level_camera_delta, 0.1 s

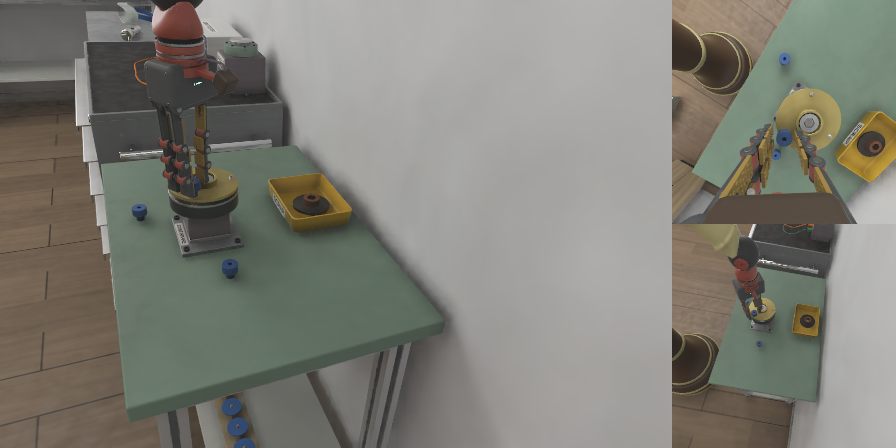R -194 367 683, 0 100 0, 49 0 87, 33. Camera 507, 5 54 84, 100 -9 0

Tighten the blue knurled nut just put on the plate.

R500500500500500500467
